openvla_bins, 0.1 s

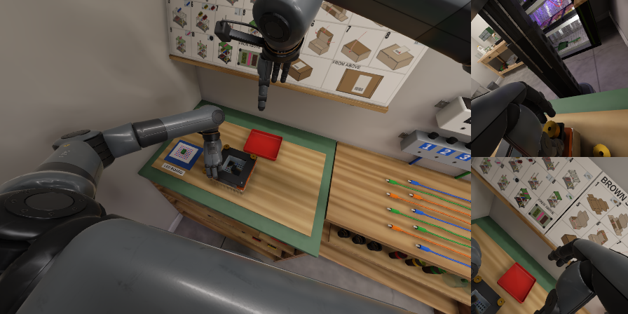R 77 -168 427, 0 56 83, 27 -80 54, 96, tips 17 -13 122, 29 106 123, 6 107 125, -18 107 121. L -96 51 704, 0 57 82, -15 -81 56, 37, tips 17 -20 124, 26 -73 125, 6 -73 124, -13 -40 66. Base. Head 16 56. Camera 713, 0 -56 -83

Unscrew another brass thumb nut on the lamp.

128 128 128 128 128 128 255 128 128 128 128 128 128 128 128 128 128 128 128 128 128 128 128 127 127 79 128 124 128 127 133 128 128 131 129 128 128 128 128 128 128 128 128
